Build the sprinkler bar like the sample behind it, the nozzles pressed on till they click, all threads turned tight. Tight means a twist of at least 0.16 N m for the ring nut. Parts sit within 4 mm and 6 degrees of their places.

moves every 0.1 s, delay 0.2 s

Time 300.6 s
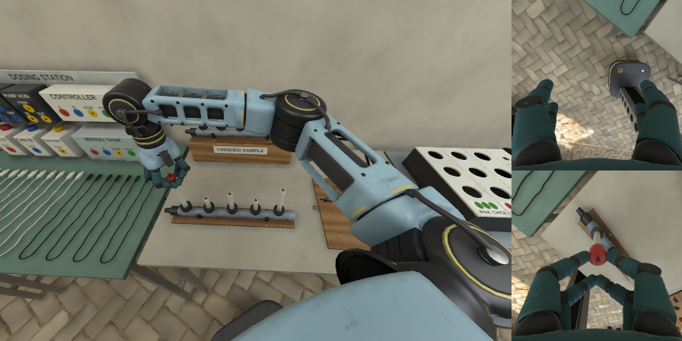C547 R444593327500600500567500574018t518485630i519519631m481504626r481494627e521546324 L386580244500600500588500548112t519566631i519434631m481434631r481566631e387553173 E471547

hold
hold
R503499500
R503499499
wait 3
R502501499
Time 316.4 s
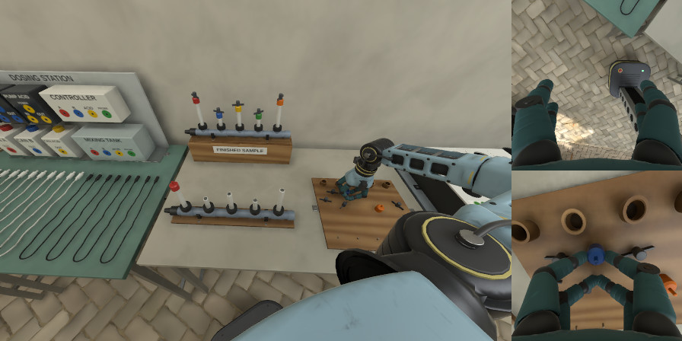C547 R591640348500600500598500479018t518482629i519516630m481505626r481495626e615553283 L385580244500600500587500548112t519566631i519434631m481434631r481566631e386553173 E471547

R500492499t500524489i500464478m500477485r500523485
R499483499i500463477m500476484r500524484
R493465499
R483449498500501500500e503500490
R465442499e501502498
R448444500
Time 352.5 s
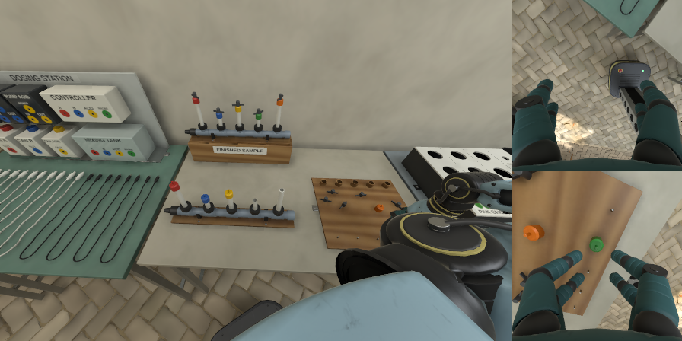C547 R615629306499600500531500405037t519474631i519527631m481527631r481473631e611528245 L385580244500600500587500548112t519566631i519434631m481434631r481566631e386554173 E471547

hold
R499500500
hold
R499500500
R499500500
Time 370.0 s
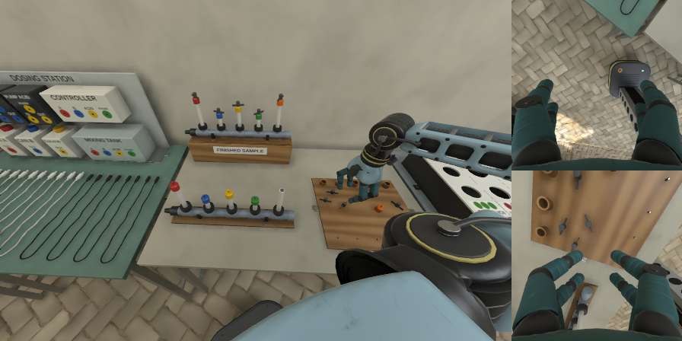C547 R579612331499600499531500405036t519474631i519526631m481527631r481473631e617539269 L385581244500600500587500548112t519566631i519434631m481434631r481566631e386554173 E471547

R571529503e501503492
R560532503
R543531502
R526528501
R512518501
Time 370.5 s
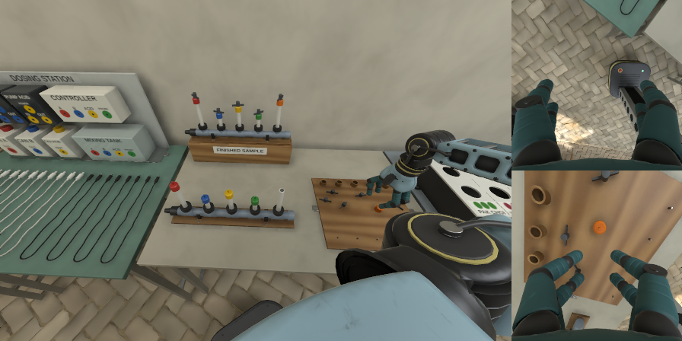C547 R607623333499600500531500405036t519474631i519526631m481527631r481473631e617539262 L385581244500600500587500548112t519566631i519434631m481434631r481566631e386554173 E471547

hold
R501504500
R500501500
hold
hold
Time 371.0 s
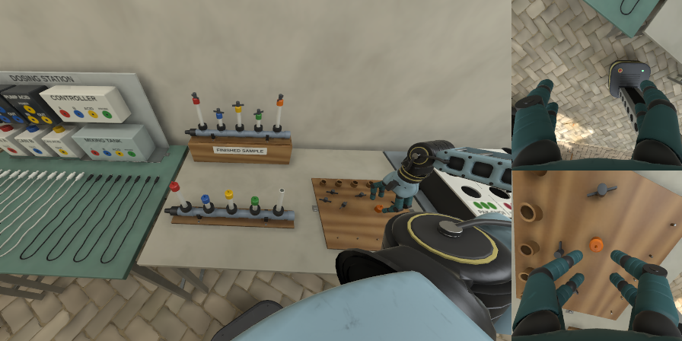C547 R612629333500600500531500405036t519474631i519526631m481527631r481473631e617541264 L385581244500600500587500548112t519566631i519434631m481434631r481566631e386554173 E471547

hold
hold
hold
R499499500
hold
hold
R499500499
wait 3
R500506499
R500513499
R500522499
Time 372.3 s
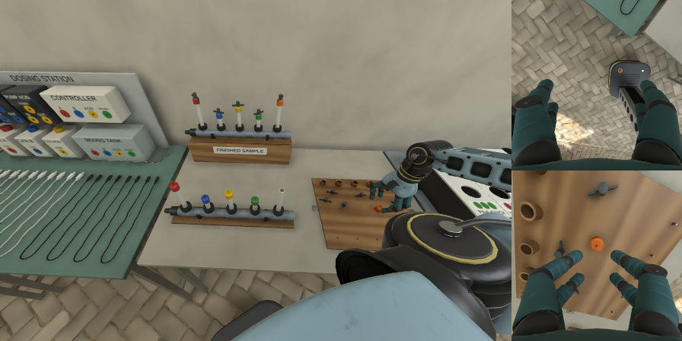C547 R611629333500600500531500405036t519474631i519526631m481527631r481473631e617541265 L385581244500600500587500548112t519566631i519434631m481434631r481566631e386554173 E471547

R500528499
R500527499
R501521499
R500513499
hold
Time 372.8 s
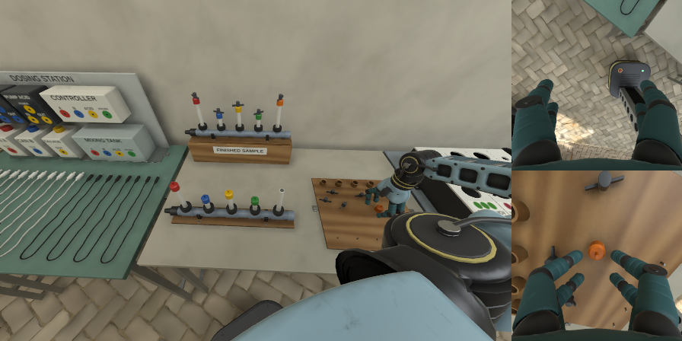C547 R611639333500600500531500405036t519474631i519526631m481527631r481473631e617542268 L385581244500600500587500548112t519566631i519434631m481434631r481566631e386554173 E471547

hold
Rt500505500i500495500m500494500r500506500
Rm500490500r500510500
Rt500505500i500495500m500495500r500505500
Rt500505500i500495500m500495500r500505500
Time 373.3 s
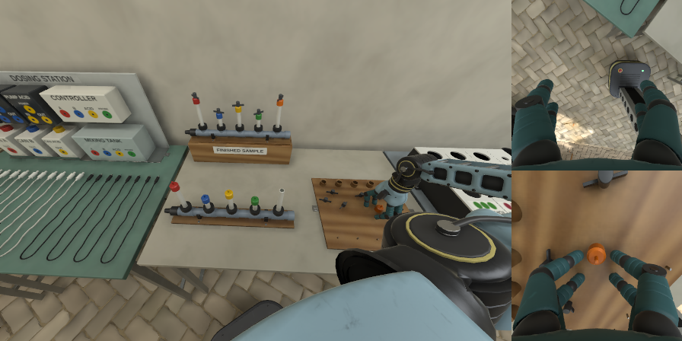C547 R611641333500600500531500405032t519476631i519524631m481524631r481476631e617543270 L385581244500600500587500548112t519566631i519434631m481434631r481566631e386554173 E471547

Rt500505500i500495500m500497500r500503500
Rt500506498i500490497m500490497r500510497
Rt500514494i500478491m500478491r500522491
Rt500518491i500471485m500473486r500527486
Rt500515494i500475489m500484492r500516492
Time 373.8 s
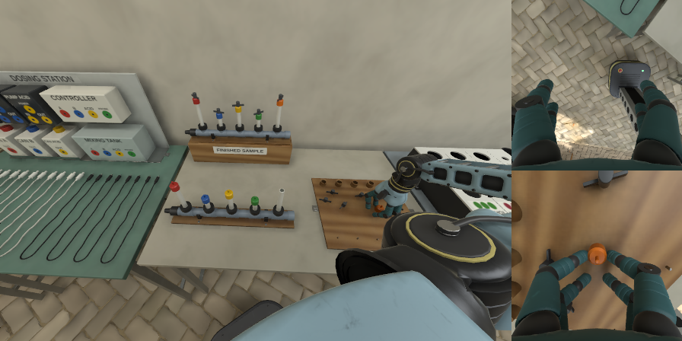C547 R611641333500600500531500405021t519482631i519519631m481514630r481486630e617543270 L385581244500600500587500548112t519566631i519434631m481434631r481566631e386554173 E471547

Rt500513496i500477491m500490496r500510496
Rt500511496i500479492m500492497r500508497
Rt500511497i500481493m500494498r500506498
Rt500509497i500484494m500496498r500504498
Rt500508498i500487495m500498499r500501499
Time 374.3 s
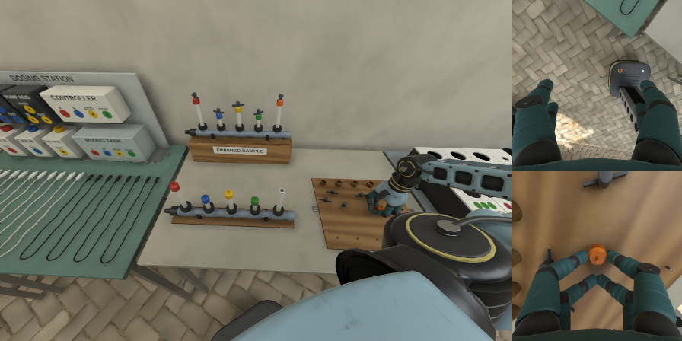C547 R611641333500600500531500405019t519483630i519518631m481506627r481494627e617543270 L385581244500600500587500548112t519566631i519434631m481434631r481566631e386554173 E471547

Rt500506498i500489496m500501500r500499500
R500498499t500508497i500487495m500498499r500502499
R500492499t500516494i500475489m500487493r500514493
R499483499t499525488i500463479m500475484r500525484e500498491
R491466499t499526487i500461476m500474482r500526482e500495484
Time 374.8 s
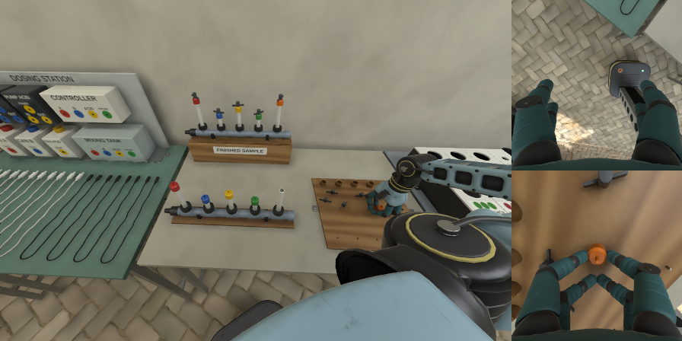C547 R611641333500600500531500405020t519483631i519518631m481507628r481493627e617543270 L385581244500600500587500548112t519566631i519434631m481434631r481566631e386554173 E471547

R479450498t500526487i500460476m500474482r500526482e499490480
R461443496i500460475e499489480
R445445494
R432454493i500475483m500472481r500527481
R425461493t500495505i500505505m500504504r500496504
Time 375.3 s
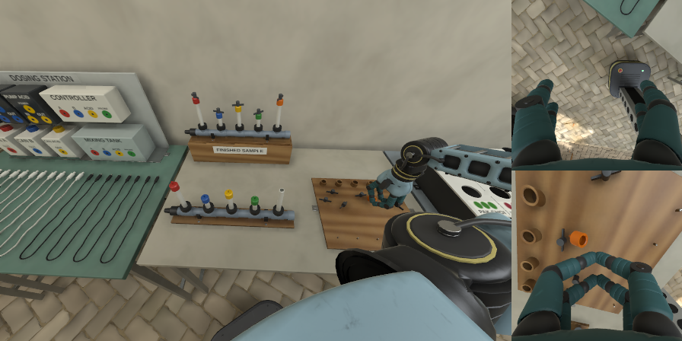C547 R604625332500600501531500405000t519494626i519504626m481505627r481495627e617540264 L385581244500600500587500548112t519566631i519434631m481434631r481566631e386554173 E471547

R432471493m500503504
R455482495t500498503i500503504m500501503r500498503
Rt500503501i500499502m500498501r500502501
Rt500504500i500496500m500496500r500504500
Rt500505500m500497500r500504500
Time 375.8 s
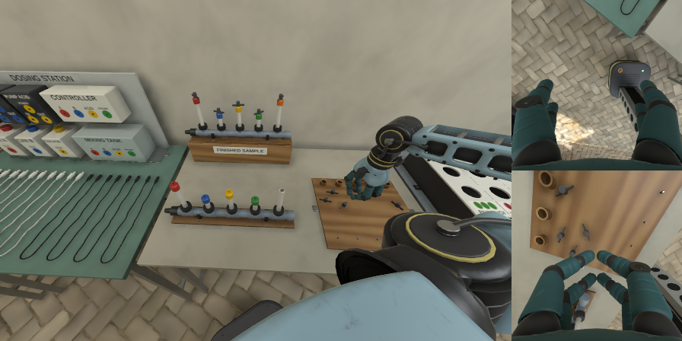C547 R580612330501600501531500405001t519490631i519508631m481507631r481492631e617538266 L385581244500600500588500548112t519566631i519434631m481434631r481566631e386554173 E471547

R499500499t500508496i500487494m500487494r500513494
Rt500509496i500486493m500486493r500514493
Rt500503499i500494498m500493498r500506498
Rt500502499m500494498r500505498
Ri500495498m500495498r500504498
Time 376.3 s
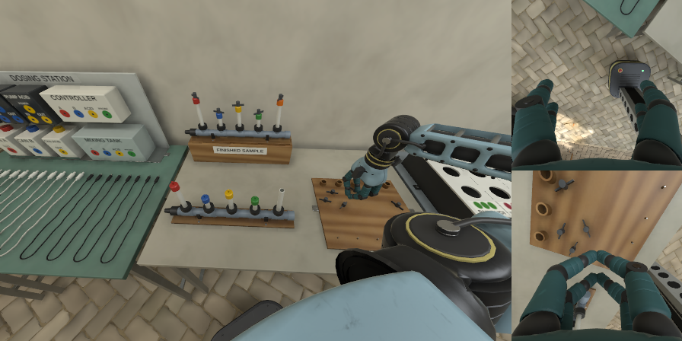C547 R579612330500600500531500405000t519494631i519506631m481506631r481494631e617538267 L385581244500600500587500548112t519566631i519434631m481434631r481566631e386554173 E471547

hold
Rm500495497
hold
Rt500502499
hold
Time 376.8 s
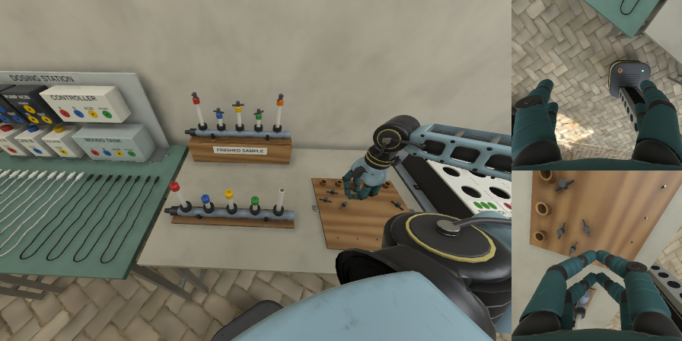C547 R578612330500600500531500405000t519493631i519506631m481506631r481493631e617538267 L385581244500600500587500548112t519566631i519434631m481434631r481566631e386554173 E471547

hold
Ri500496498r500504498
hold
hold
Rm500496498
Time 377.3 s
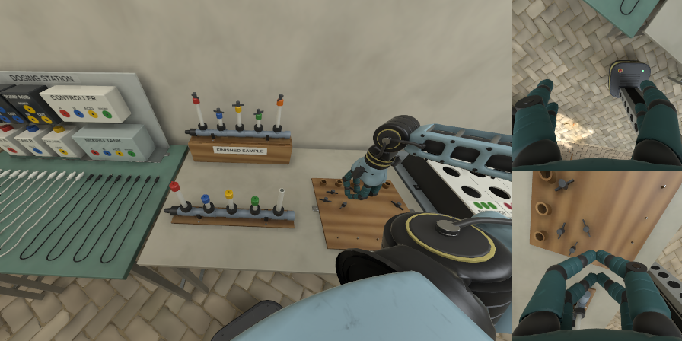C547 R578612330500600500531500405000t519493631i519506631m481506631r481493631e617538267 L385581244500600500587500548112t519566631i519434631m481434631r481566631e386554173 E471547

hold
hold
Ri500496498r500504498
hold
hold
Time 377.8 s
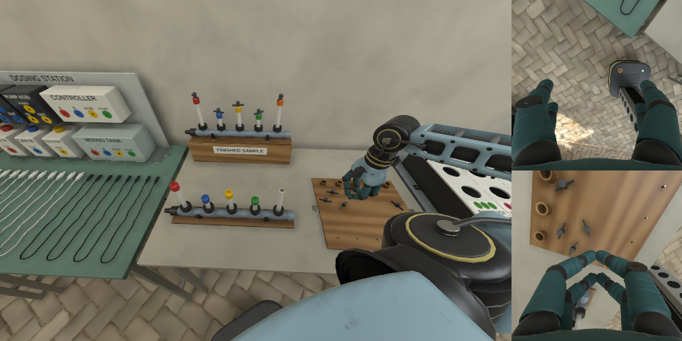C547 R578612330500600500531500405000t519493631i519506631m481506631r481493631e617538267 L385581244500600500587500548112t519566631i519434631m481434631r481566631e386554173 E471547

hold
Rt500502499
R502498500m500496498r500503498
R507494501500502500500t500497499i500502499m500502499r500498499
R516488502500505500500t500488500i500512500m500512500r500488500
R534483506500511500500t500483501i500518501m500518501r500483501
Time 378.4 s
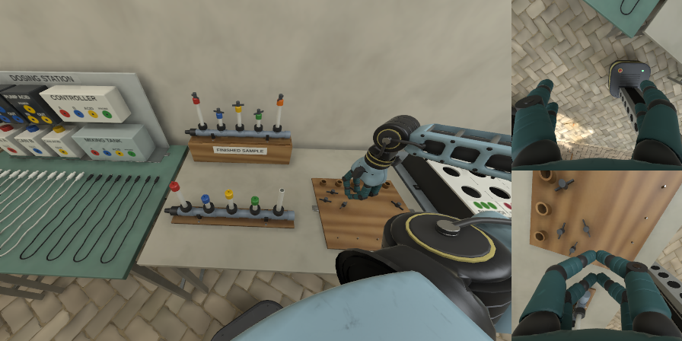C547 R578612330500600500531500405000t519493631i519506631m481506631r481493631e617538267 L385581244500600500587500548112t519566631i519434631m481434631r481566631e386554173 E471547

R552480509500518500500i500516501m500516501r500485501
R566480512500524500500t500493500e499496486
R574481514500529500500t500496500i500506500m500506500r500494500e500499490
R577482515500532500500t500493500i500509500m500508500r500492500e500500496
R578482514500534499500i500507500e500500503
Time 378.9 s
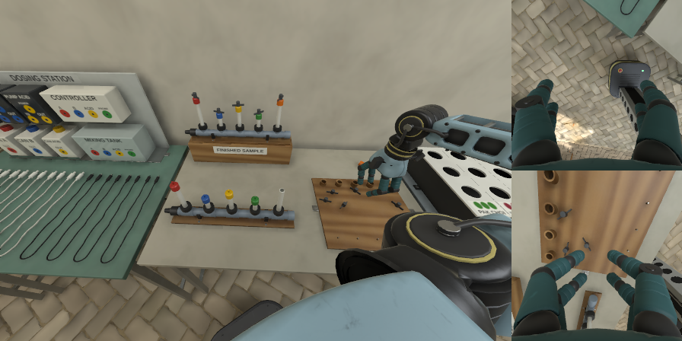C547 R592606333500600500515500401031t519476631i519523632m481523631r481477631e617537262 L385581244500600500588500548112t519566631i519434631m481434631r481566631e386554173 E471547

R579482514500535499500e500500510
R579482514500535499500e500501516
R579482514500534499500m500500499r500499500e500504523
R577483514501532499500r500501500
R573486514501529498500r500501500
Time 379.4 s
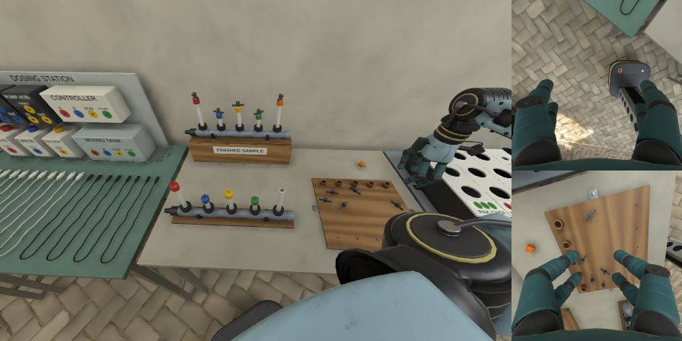C547 R623599339499600499470499405045t519469631i519531632m481531631r481469631e617537264 L385581244500600500587500548112t519566631i519434631m481434631r481566631e386554173 E471547

R566489512500524498500
R551495509500518498500
R536501506500512499500
R521504503m500500501
hold
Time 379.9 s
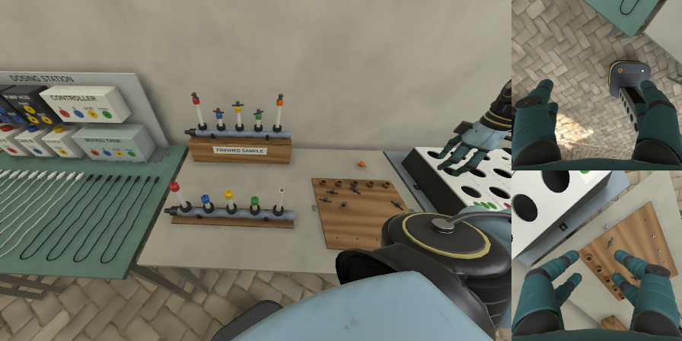C547 R651593345499600500437499422046t519469631i519531632m481530631r481470631e615540277 L385581244500600500587500548112t519566631i519434631m481434631r481566631e386554173 E471547

hold
hold
hold
hold
B501496500
